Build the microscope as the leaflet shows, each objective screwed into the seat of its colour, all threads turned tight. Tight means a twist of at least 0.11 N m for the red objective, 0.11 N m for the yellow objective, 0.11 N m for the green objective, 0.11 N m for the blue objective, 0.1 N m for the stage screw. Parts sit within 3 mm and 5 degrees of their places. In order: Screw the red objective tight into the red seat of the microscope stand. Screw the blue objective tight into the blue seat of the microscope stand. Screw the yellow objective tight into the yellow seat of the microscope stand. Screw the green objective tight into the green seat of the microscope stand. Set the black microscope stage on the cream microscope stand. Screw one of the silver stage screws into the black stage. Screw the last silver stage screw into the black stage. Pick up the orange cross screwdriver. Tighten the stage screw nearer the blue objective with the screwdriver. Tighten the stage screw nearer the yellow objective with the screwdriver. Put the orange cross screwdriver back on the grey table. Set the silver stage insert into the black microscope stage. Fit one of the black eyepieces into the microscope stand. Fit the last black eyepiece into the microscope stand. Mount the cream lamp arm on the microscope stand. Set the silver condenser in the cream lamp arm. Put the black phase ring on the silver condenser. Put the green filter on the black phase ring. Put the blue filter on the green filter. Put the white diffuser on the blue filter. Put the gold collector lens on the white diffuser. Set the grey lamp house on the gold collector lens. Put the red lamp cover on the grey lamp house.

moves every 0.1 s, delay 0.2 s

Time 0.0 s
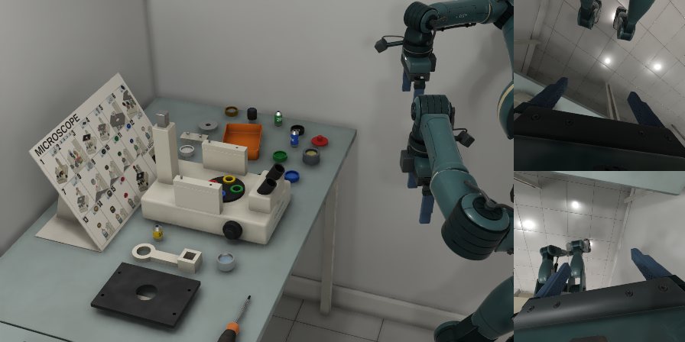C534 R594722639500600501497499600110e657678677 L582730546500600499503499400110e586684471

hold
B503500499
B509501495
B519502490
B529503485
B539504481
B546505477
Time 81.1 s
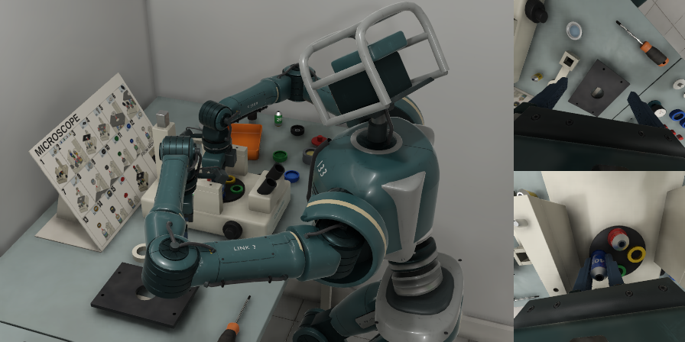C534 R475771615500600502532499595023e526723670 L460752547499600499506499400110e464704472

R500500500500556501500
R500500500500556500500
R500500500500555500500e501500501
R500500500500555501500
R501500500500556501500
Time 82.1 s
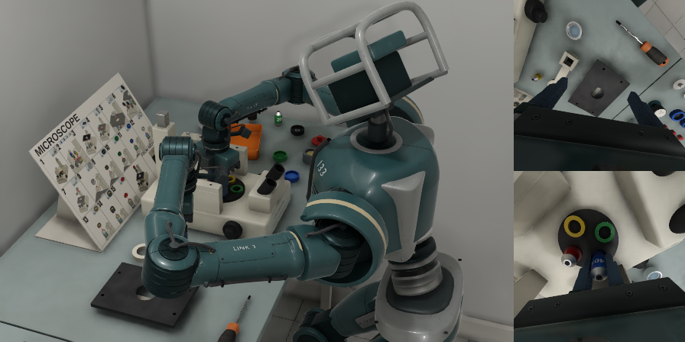C534 R475771615500600501569501428023e526725669 L460752547499600499506499400110e464704472

R501500500500557501500
R501500500500556501500
R501500500500556500500
R501500500500556500500
R501500500500556500500
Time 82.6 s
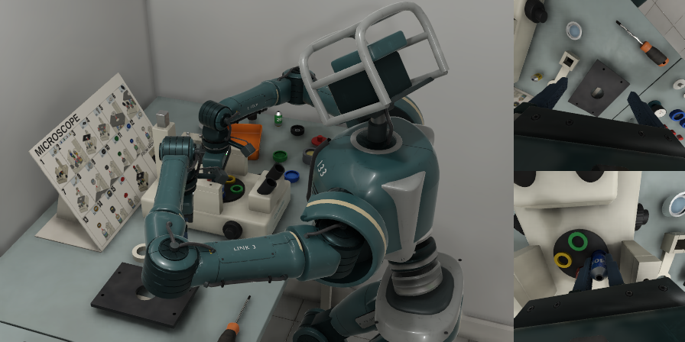C534 R475771615499600501474501403023e526726670 L460752547499600499506499400110e464704472

R501500500500556500500
R501500500500555500500
R501500500500556500500
R501500500500557500500e500500500
R501500500500552500500
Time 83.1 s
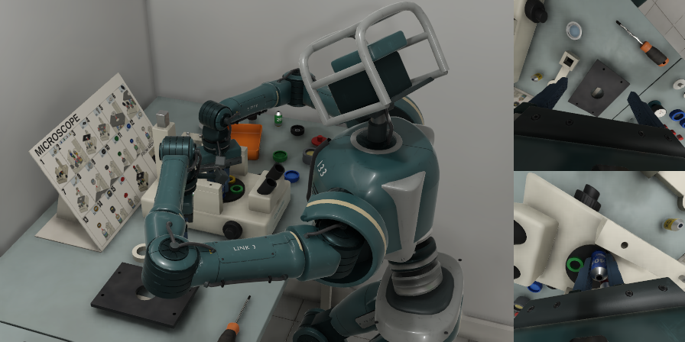C534 R475771615500600501404500471023e526727669 L460752547499600499506499400110e464704472

R501500500500533500500
R501500500500513500500
hold
hold
R501500500500498500510
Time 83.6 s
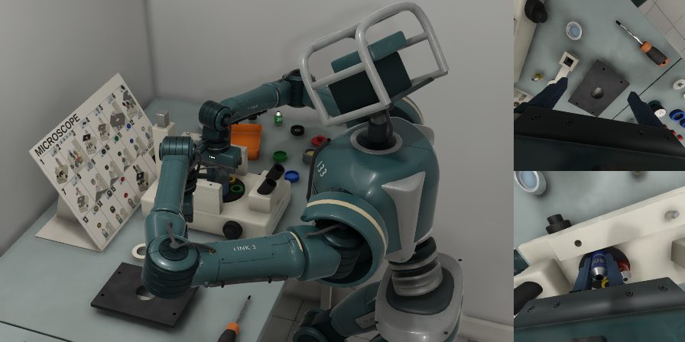C534 R475771615500600501409499541023e526727669 L460752547499600499506499400110e464704472

R501500500500494500509
R500500500500475500500
R499500500500456500500
R499500500500447500500
R500500500500444500500
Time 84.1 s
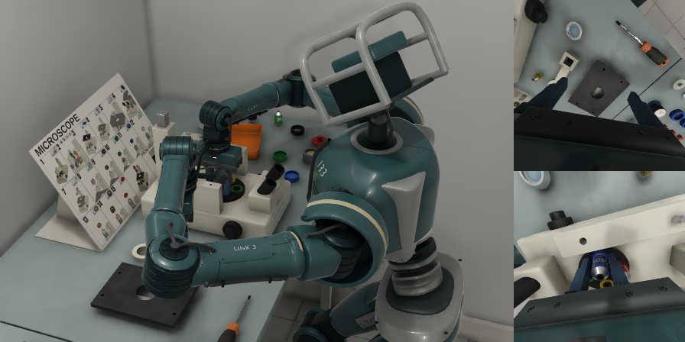C534 R475771615500600501403499526032e526727669 L460752547499600499506499400110e464704472

R500500500500443500500
R500500500500443500500
R500500500500444500500e500495501
R500500500500444500500
R500500500500444500500
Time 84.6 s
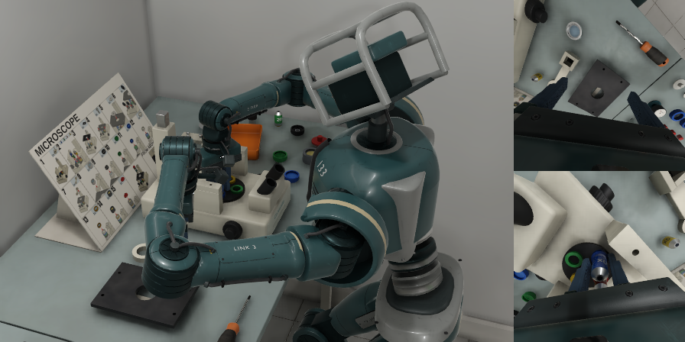C534 R475771615500600501426501433032e526727669 L460752547499600499506499400110e464704472

R500500500500444500500
R500500500500444500500
R500500500500444500500
R500500500500444500500
R500500500500444500500
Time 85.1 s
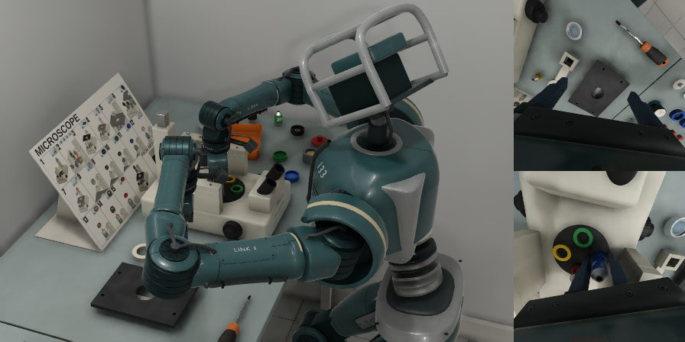C534 R475772615500600501519502402032e526725670 L460752547499600499506499400110e464705472

R500500500500444500500e501495501
R500500500500444500500
R500500500500445500500
R500500500500444500500
R500500500500444500500
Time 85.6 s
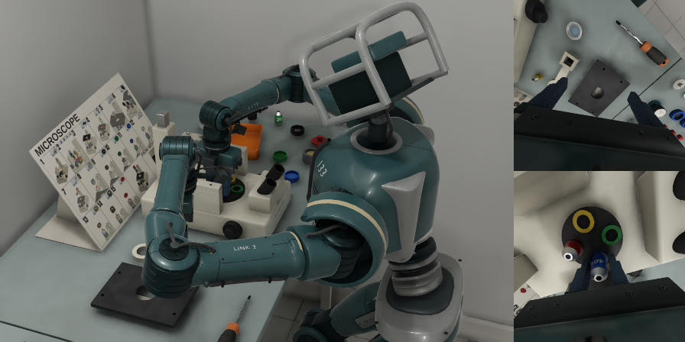C534 R475771615499600501594501465032e526724670 L460752547499600499506499400110e464704472

R500500500500444500500
R500500500501444500500
R500500500501445500500
R500500500500444499500
R500500500500443499500
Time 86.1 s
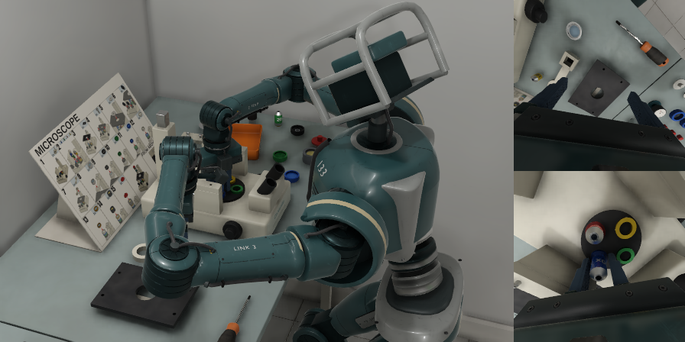C534 R475772615499600501579500562032e526724670 L460752547499600499506499400110e464704472

R500500500500444500500
R500500500500444500500e500497500
R500500500500443500500
R500500500500448500500
R500500500501467500500
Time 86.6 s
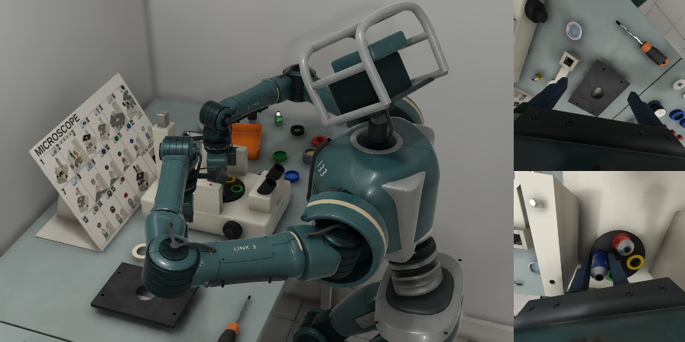C534 R475772615499600501488499599032e526723670 L460752547499600499506499400110e464704472

hold
R500500500500498500500
hold
hold
R500500500500502500468
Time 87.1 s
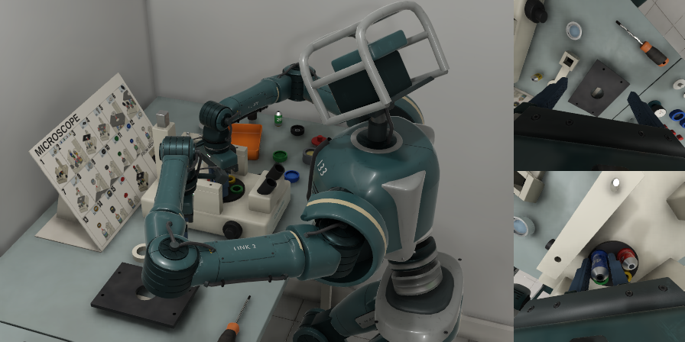C534 R475771615499600501441498581032e526723670 L460752547499600499506499400110e464704472

R500500500500506500500
R500500500500524500500
R500500500500544500500
R500500500500554500500
R500500500500556500500
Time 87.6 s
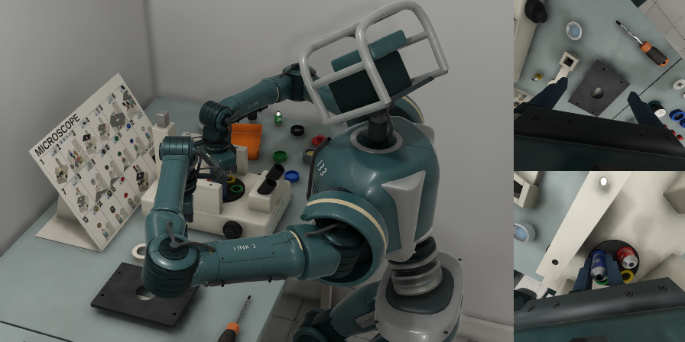C534 R475772615499600501454499589023e526723670 L460752547499600499506499400110e464704472

R500500500500557500500e500499500
R500500500500555501500
R500500500500555501500
R500500500500557500500
R500500500500556500500
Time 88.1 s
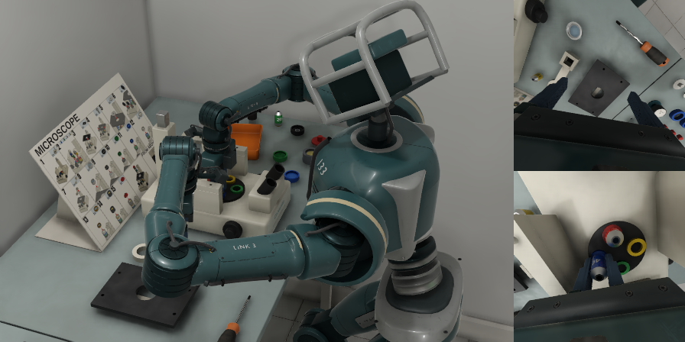C534 R475772615500600501550499586023e526723670 L460752547499600499506499400110e464704472

R500500500500556501500
R500500501500556501500e501499501
R500500501500556501500
R501500501500557501500
R501500501500556501500
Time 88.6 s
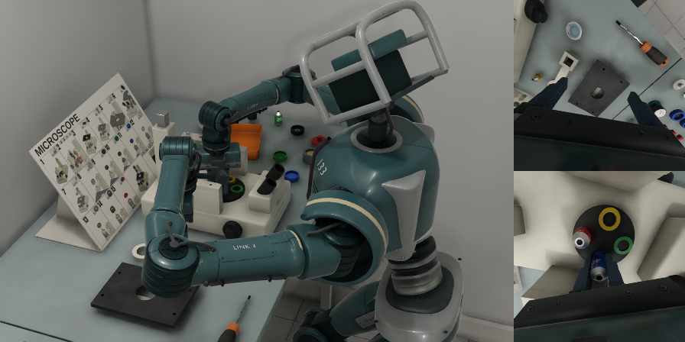C534 R475772615500600501600500502023e526724670 L460752547499600499506499400110e464704472

R501500501500556500500
R501500500500556500500
R501500500500556501500
R501500500500556501500
R501500500500556500500e501500501
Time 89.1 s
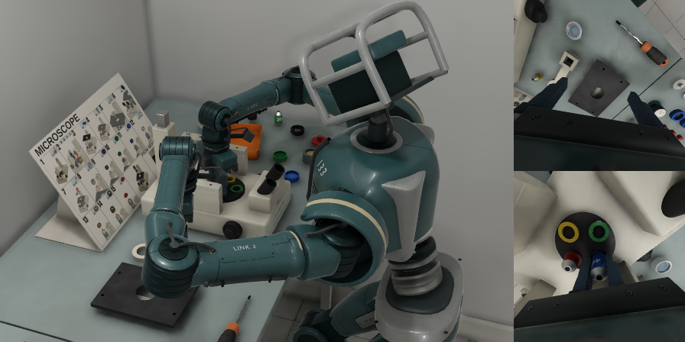C534 R475772615500600501553501415023e526725669 L460752547499600499506499400110e464704472

R501500500500556500500
R501500500500556500500
R501500500500555500500
R501500500500556500500
R501500500500556500500
